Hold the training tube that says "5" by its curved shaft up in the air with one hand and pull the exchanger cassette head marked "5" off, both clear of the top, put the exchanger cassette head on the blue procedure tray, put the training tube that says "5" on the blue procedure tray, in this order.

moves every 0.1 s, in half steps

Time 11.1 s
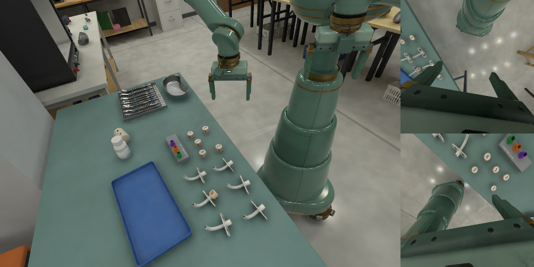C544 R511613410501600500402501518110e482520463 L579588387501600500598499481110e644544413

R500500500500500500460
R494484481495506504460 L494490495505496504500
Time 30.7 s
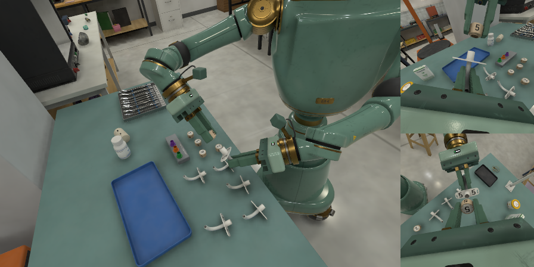C544 R494600347551575458480463409027e467581439 L505614338406532508521540589010e617597374

R424576511520506523500
R422578511522506524500
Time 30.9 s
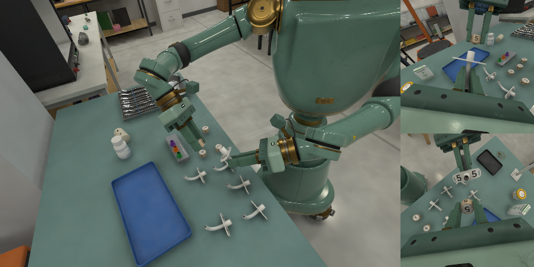C544 R485609348545582463481468407027e467581438 L505614338406532508521540589010e617597374

R422576511520506523500
R420576513519506524500
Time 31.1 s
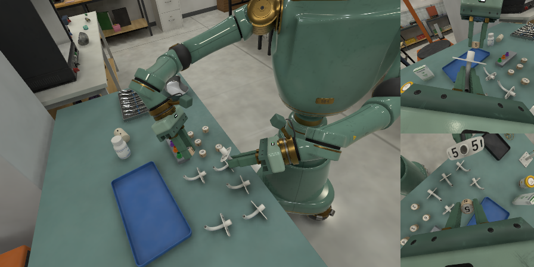C544 R477617349537587469481474405027e468582436 L505614338406532508521540589010e617597374

R420578513519506524500
R420576513521506526500
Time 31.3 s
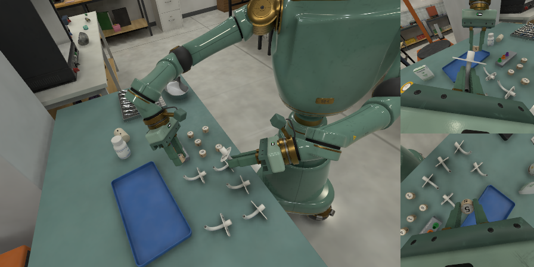C544 R468626350529592475482479404027e469584434 L505614338406532508521540589010e617597374

R423574512519506524500
R423574512519506524500
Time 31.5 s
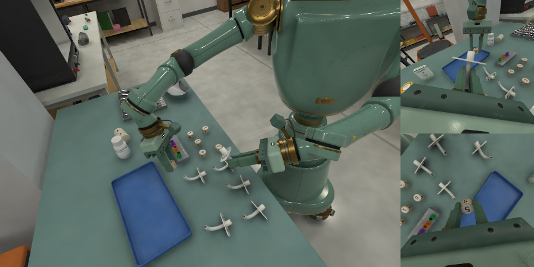C544 R462632351523595480481484403027e470586431 L505614338406532508521540589010e617597374

R420574513519506524500
R419574512521506526500
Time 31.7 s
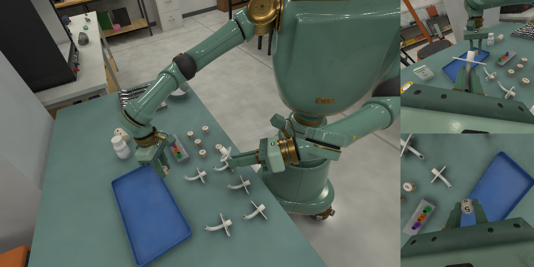C544 R454640352515598486480489403027e472587426 L505614338406532508521540589010e617597374

R422572511521508526500
R427566510518506526500
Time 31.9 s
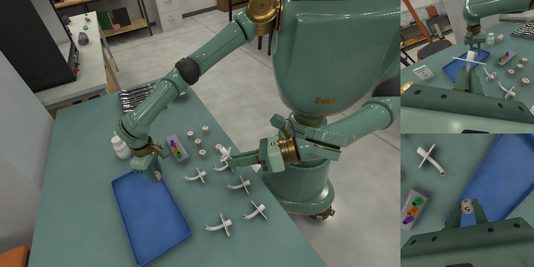C544 R443650354505600496478497403027e476589419 L505614338406532508521540589010e617597374

R454540508510502517500
hold
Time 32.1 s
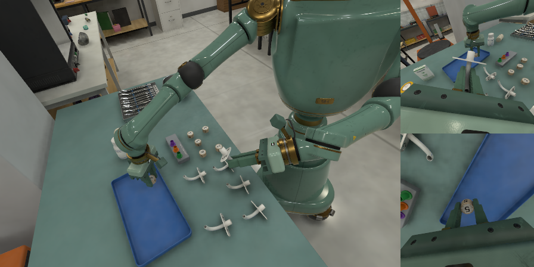C544 R437655355498600500477500403027e478589414 L505614338406532508521540589010e617597374

R497500500500500503500
hold
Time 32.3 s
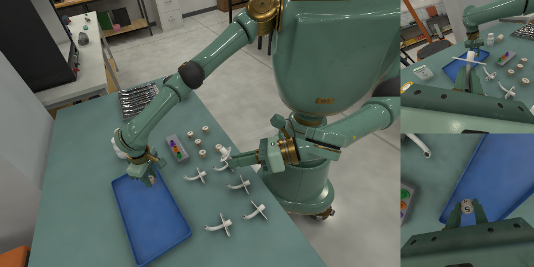C544 R437655355497600500477499403027e478589414 L505614338406532508521540589010e617597374

hold
R495514496
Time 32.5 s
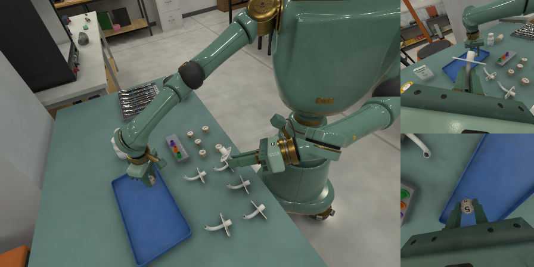C544 R437655354497600500477500403027e478589414 L505614338406532508521540589010e617597374

R492530494500502500500
R495534494
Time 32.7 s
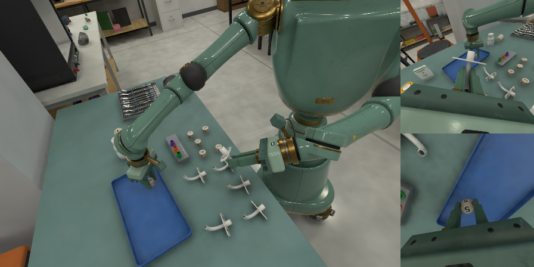C544 R436659354498600500477500403027e481588409 L505614338406532508521540589010e617597374

R498528496
R500520500
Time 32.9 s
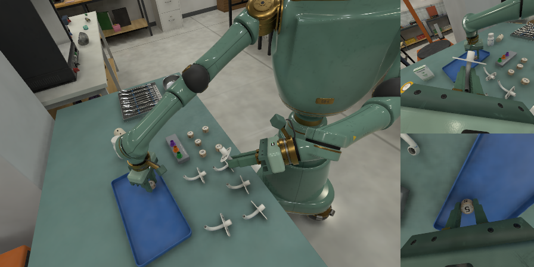C544 R436662354498600501476500403027e483588406 L505614338406532508521540589010e617597374

R499512502
R499508502
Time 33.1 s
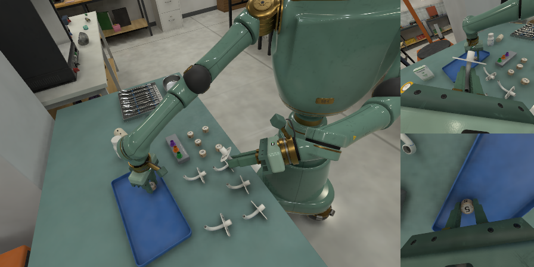C544 R435664354497600500476500403027e484588404 L505614338406532508521540589010e617597374

R501504498500500500515
hold
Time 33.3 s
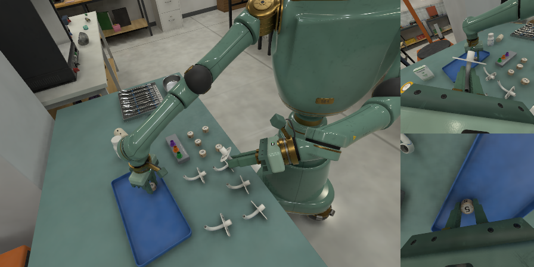C544 R435664353497600500476500403036e485587402 L505614338406532508521540589010e617597374

hold
hold
hold
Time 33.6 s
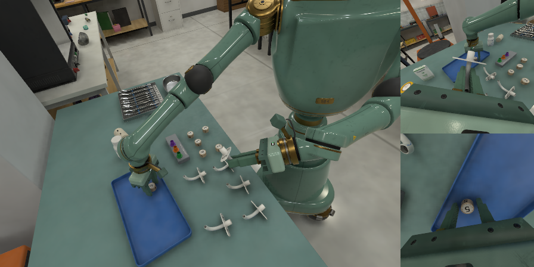C544 R436665353497600500476500403042e486587402 L505614338406532508521540589010e617597374

hold
R501468498494500498500 L498508506498500496500
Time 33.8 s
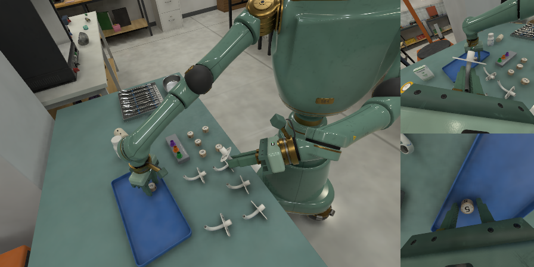C544 R436664353498600500476499403042e486587402 L505614338406532508522540589010e617597374

R504438498489500494500 L496518512496500492500
R519424504484500491500 L494520518496500492500
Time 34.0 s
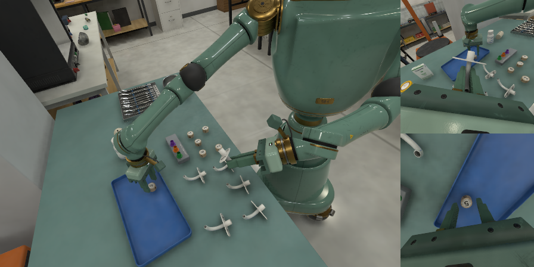C544 R436656353499600495476495403042e480589411 L504617340407536508523541588010e617597374

R542426504481502488500 L495520516497500490500
R565430506481502488500 L496520515496500489500
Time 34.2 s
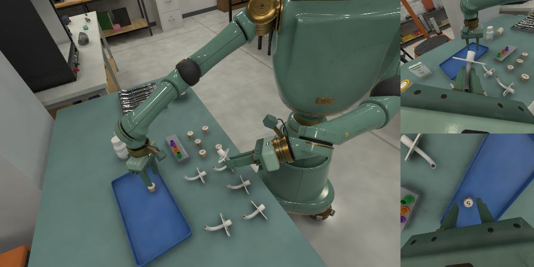C544 R442648353503599488475489404042e475590421 L504619341408539507524541588010e616597374

R581436508481500486500 L496520515496498489500
R592442511479500484500 L495522516496498489500
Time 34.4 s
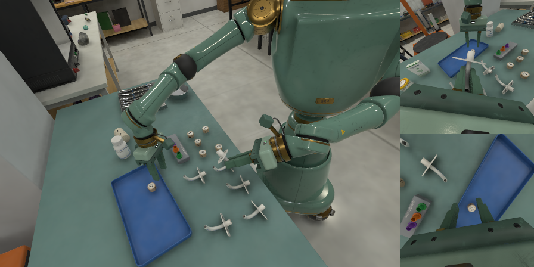C544 R451642354507598481475483405042e471589431 L503621343410543506525541587010e616597375

R597442510479500484500 L495522516496500489500
R597442510479500484500 L496522515496500489500
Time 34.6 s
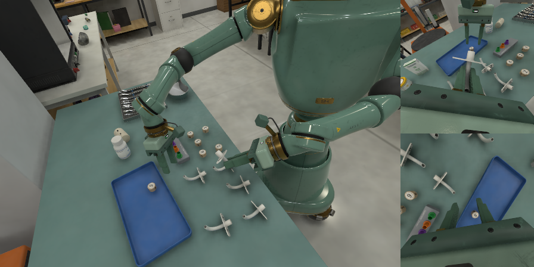C544 R458637355510596475474478406042e469586439 L503623344411546505527542587010e615597375

R600442510479500484500 L495522514497500488500
R597442510481500486500 L495522516497500488500
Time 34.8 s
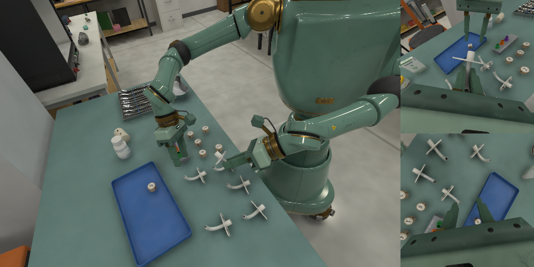C544 R472630357516593466472471408042e467582446 L502626346414551505529541586010e614596376

R597442510479500484500 L495522516496500489500
R597442510478498486500 L495522516496500489500e492488497
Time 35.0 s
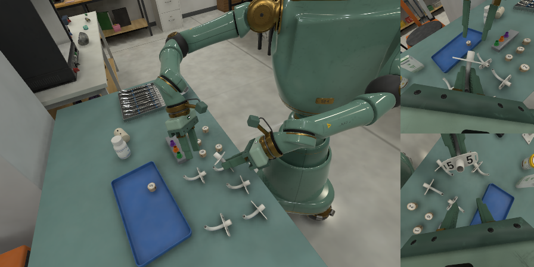C544 R482624358520589459470465411042e465577451 L501629348416554504531542586010e613596376

R596440512478498486500 L495522516496500489500e493478490
R571456508486500489500 L498516509499500492500e496482492
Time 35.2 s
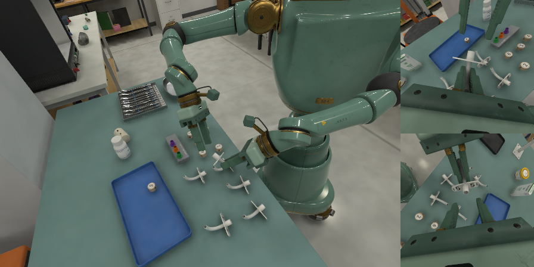C544 R491618359523585453469460414042e464569455 L501632349418557503532542585010e612594375

R535480504493500492500 L499508504e497490498
R510494500
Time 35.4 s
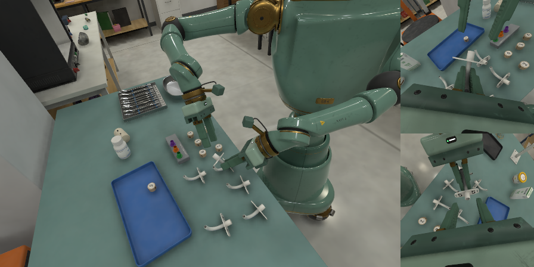C544 R494617359525584451468460414042e464565456 L501632349419558503533541585010e612593375

L500498500
hold
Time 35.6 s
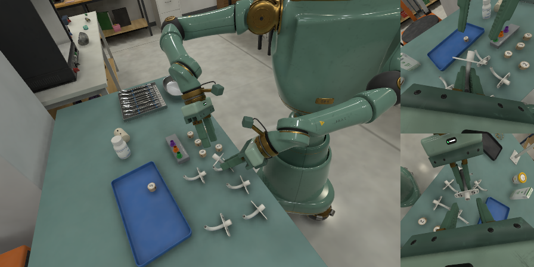C544 R494617359525584451468460414042e464565456 L501632349419558503533541585010e612592375

R503516492502500501500e503534490
R507542480e509576474
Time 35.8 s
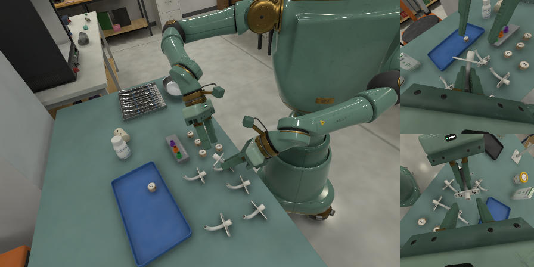C544 R494619358525584452468460414042e464567456 L501632349419558503533541585010e612592375

R510548473502500501500
R510538480
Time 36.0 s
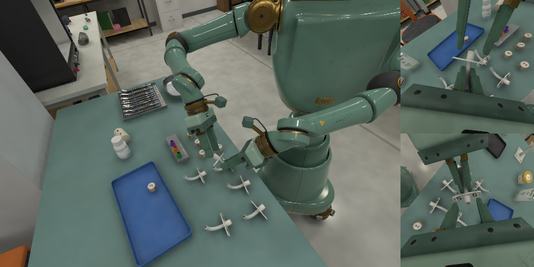C544 R495625355525584452468461414042e465577452 L501632349419558503533541585010e612592375

R508522489 L502498501
R504510495
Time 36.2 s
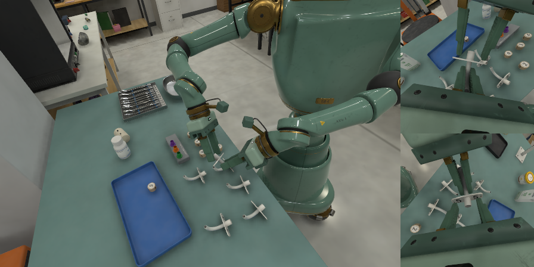C544 R496627354525584452468461414042e466580451 L501632349419558503533541585010e612592375

hold
R501500498
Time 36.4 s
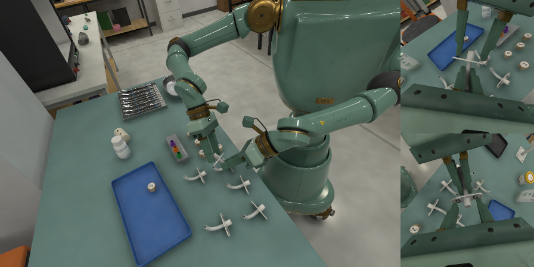C544 R496627354524584452468460414042e466581451 L501632349419558503533541585010e612592375

R503500500500500500460
R502500501500500500460
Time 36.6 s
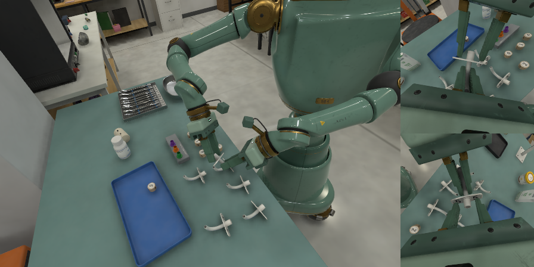C544 R496627354525584452468461414022e466581450 L501632349419558503533541585010e612592375

R500498503500500500463
hold
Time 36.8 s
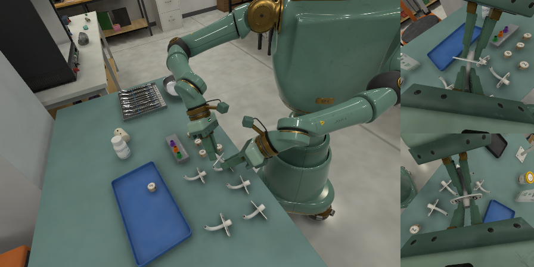C544 R496627354524584452468460414014e466581451 L501632350419558504533541585010e612592375

hold
hold
L501500498500500500540
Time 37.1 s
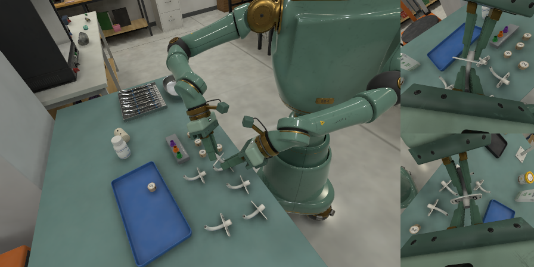C544 R496627354524584452468460414014e466581451 L501632350419558504533541585010e612592375

L501500498500500500540
L500498500499500502533
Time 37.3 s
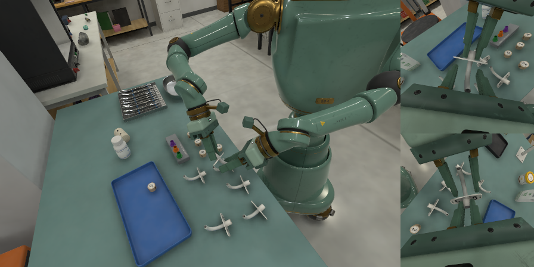C544 R496627354525584452468461414014e466581451 L501632349419558504533541585050e612592375

hold
hold
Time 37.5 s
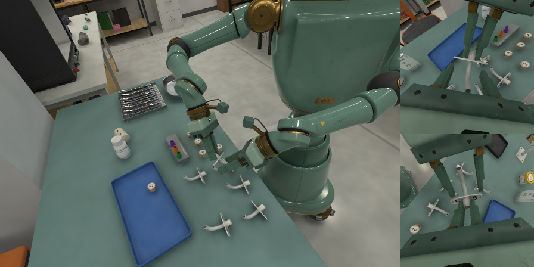C544 R496627354525584452468461414014e466581451 L501632349418558503533541585061e612593375

hold
R497498500 L506494502
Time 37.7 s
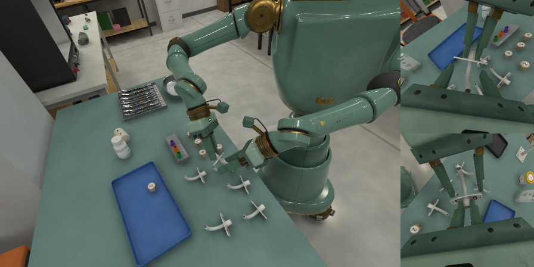C544 R496627354525584452468461414014e466581451 L501632349418558503533541585061e612593375

R488490509 L530476500
R476484515 L557460498
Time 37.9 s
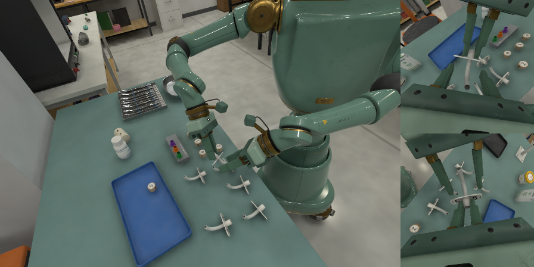C544 R494626354525584452468461414014e466579451 L503630349418558503533541585061e616594372

R465484516501504498500 L571450498
R456492512502510494500 L570450500
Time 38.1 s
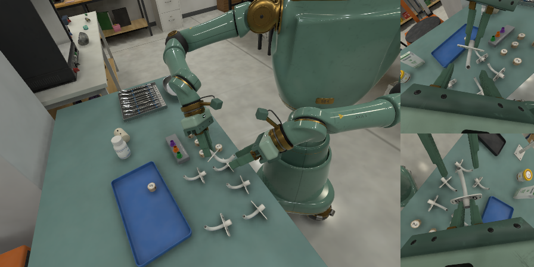C544 R491625356524584452467461414014e465575454 L511625349418558503532542585061e625595367

R448510496503518490500 L540470500
R442526481505526486500
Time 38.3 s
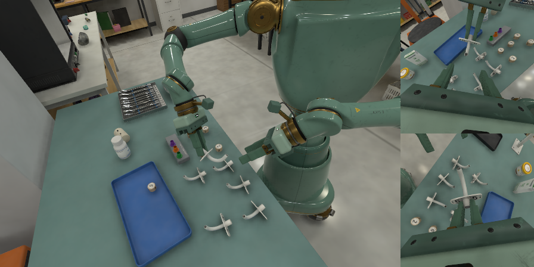C544 R485625356525584452460463416014e464573454 L516621349418558503532542585061e631595364

R439534474505532486500 L500500500
R440534473505532486500
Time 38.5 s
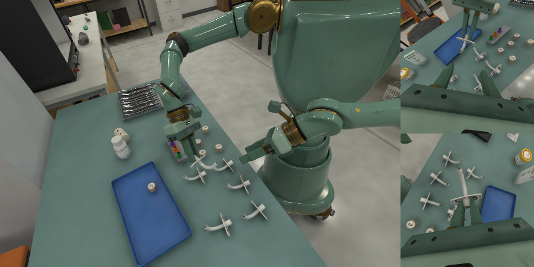C544 R479629353524584451449468420014e465578452 L516621349418558503533541585061e631595364

R442534474504532485500
R442534474504532485500
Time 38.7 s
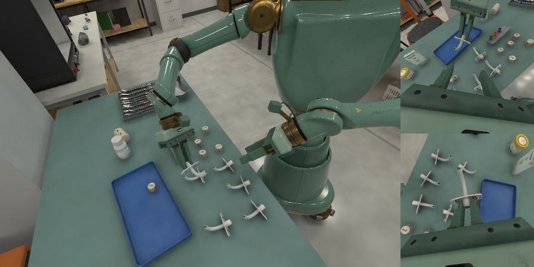C544 R472633350523583450438473426014e467583450 L516621349418558503533541585061e631595364

R439534474506534485500
R440534473506534485500
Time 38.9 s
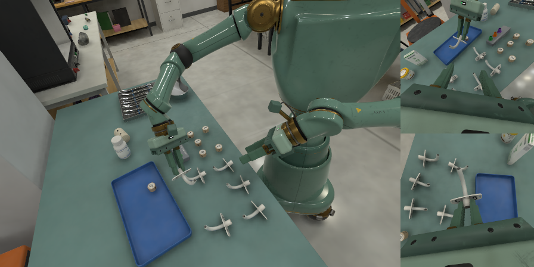C544 R466637347522583449428479434014e468587446 L516621349418558503533541585061e631595364

R440534473505532486500
R440534473504532485500
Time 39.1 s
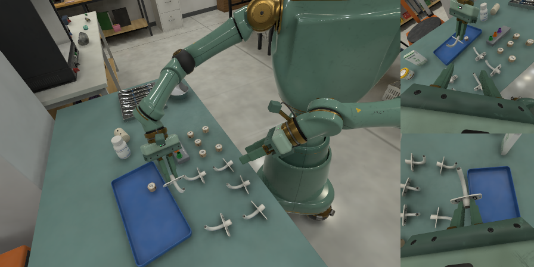C544 R459640344521583448420484443014e470590442 L516621349418558503533541585061e631595364

R442534474505532486500
R442534474505534486500
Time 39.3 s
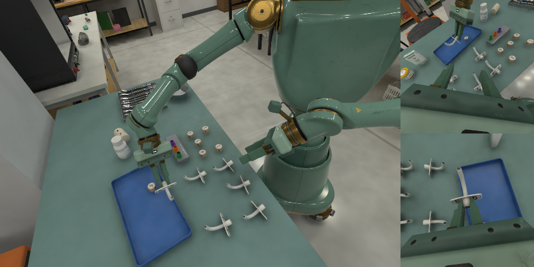C544 R454643342520582447414489450014e472593436 L516621349418558503533541585061e631595364

R440534473505534486500
R445530476505530486500
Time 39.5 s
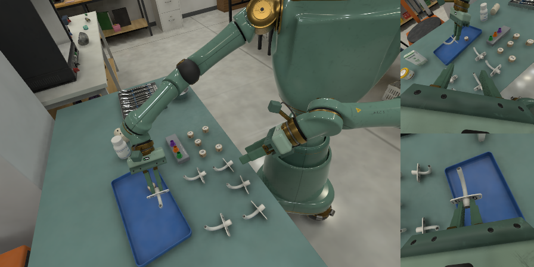C544 R446648338518582446407497463014e474594429 L516621349418558503533541585061e631595364

R471518486
R491504496500506500500
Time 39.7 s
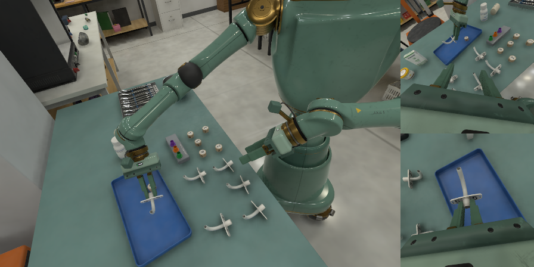C544 R442650336518582446405501470014e476594423 L516621349418558503533541585061e631595364

hold
L500498503
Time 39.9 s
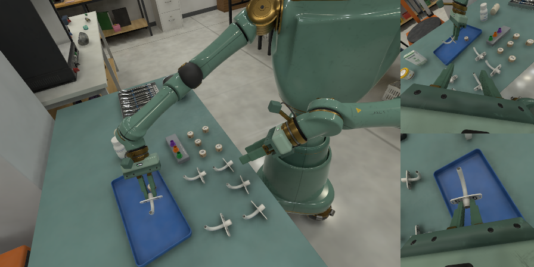C544 R442650337517582446404500471014e476594423 L516621349418558503533541585061e631595364

R503506500
R505532496
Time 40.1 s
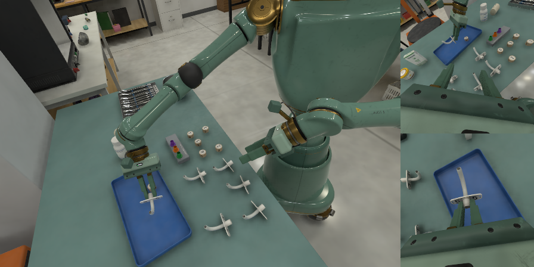C544 R442651336517582446404500470014e476594423 L516621349418558503533541585061e631595364

R506554495502502501500
R505552496
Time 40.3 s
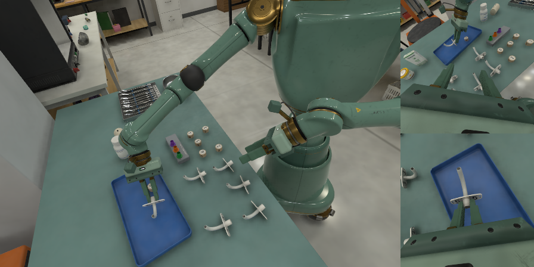C544 R443657336517582446404500471014e479596420 L516621349418558503533541585061e631595364

R501534498
R500520500
